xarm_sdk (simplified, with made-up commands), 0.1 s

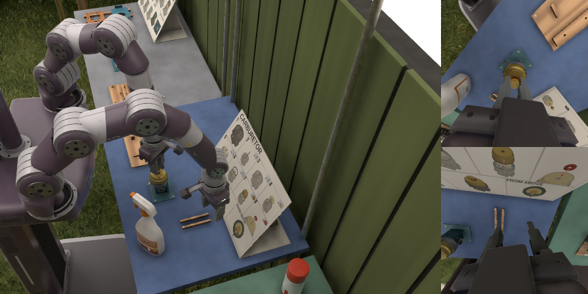R 491 -149 126, -1 0 -100, 48 -88 0, 54. L 330 34 125, 1 0 -100, 66 75 1, 19. Base. Camera 376 -925 1292, 11 66 -75, 99 -13 3
right.set_servo_cartesian([490.6, -149.5, 126.0, -179.9, 0.5, 28.4])
right.set_gripper_position(484)
left.set_servo_cartesian([329.6, 34.3, 125.1, 179.7, 0.2, 138.5])
left.set_gripper_position(173)
base.move(0.0, 0.0, 0.0)

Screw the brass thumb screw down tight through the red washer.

right.set_servo_cartesian([490.6, -149.7, 126.0, -179.9, 0.5, 28.4])
left.set_servo_cartesian([329.4, 33.6, 121.5, 179.7, 0.2, 138.5])
left.set_gripper_position(141)
